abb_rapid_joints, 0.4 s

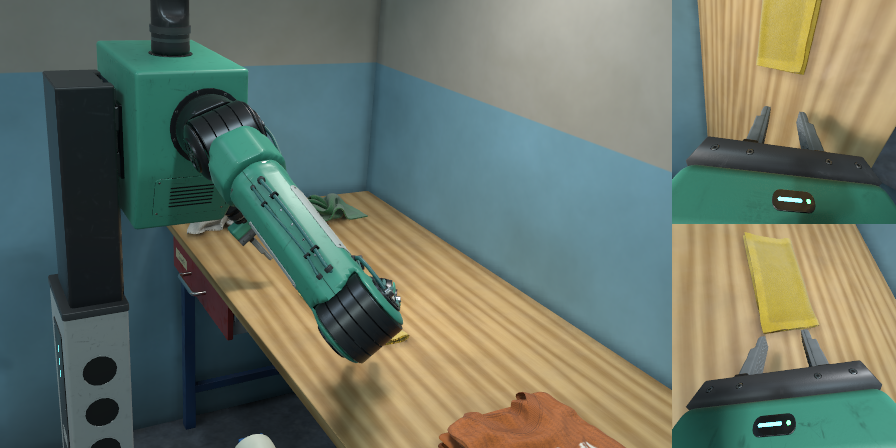R joints 20 67 -64 122 50 -22 -39, 418 -198 902, 38 64 -67, 91 -11 41, 50. L joints 63 55 -125 137 -9 -72 21, 372 205 910, 63 -13 -77, -78 0 -63, 40. Torso joints 780. Base. Camera -349 -1418 1696, 45 81 -37, 89 -46 6
T_ROB_R: MoveAbsJ [20.0,67.0,-64.4,122.3,50.4,-22.3,-38.5], vmax, fine, tool0;
T_ROB_R: g_MoveTo 50.2;
T_ROB_L: MoveAbsJ [62.6,55.1,-124.5,137.3,-8.5,-72.4,20.5], vmax, fine, tool0;
T_ROB_L: g_MoveTo 39.7;
Set_torso [780.2];
Set_base [0.0,0.0,0.0];

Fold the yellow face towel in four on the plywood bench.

T_ROB_R: MoveAbsJ [14.5,60.7,-55.3,124.2,38.6,-38.1,-15.5], vmax, fine, tool0;
T_ROB_L: MoveAbsJ [60.3,61.1,-123.9,139.4,-9.5,-70.1,17.7], vmax, fine, tool0;
T_ROB_L: g_MoveTo 36.7;
